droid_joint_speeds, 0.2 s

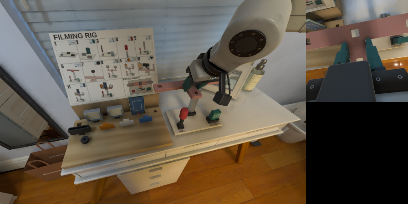R joints 47 107 -89 106 -95 64 -133, 859 89 1013, 49 15 -86, 29 -96 0, 35. Torso joints 329. Base. Head 4 44. Camera 524 201 1254, 71 5 -70, 7 -100 0

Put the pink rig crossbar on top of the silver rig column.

[0.18, -0.16, -0.04, -0.44, 0.14, -0.10, -0.69, 0.76, 0.000, 0.000, 0.000, 0.00, 0.00, 0.00]
